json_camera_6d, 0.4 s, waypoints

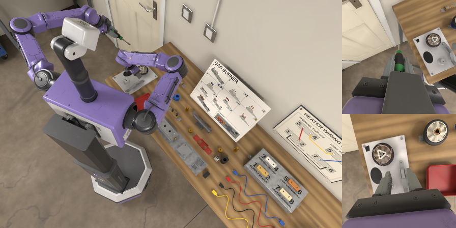R -212 -252 1389, 19 24 95, 64 70 -31, 42. L -353 -506 1393, 49 20 85, 11 95 -29, 25. Base. Camera 1250, 7 -45 -89
{"right": {"position": [-0.212, -0.252, 1.389], "rotation": [0.742, -0.670, 0.022, 0.643, 0.702, -0.306], "gripper": 0.042}, "left": {"position": [-0.353, -0.506, 1.393], "rotation": [0.865, -0.239, -0.442, 0.112, 0.949, -0.294], "gripper": 0.025}, "base": [0.000, 0.000, 0.000]}

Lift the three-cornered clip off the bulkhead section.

{"right": {"position": [-0.188, -0.319, 1.444], "rotation": [0.764, -0.554, 0.330, 0.642, 0.703, -0.306], "gripper": 0.042}, "left": {"position": [-0.352, -0.507, 1.394], "rotation": [0.865, -0.239, -0.442, 0.112, 0.949, -0.294], "gripper": 0.009}, "base": [0.000, 0.000, 0.000]}
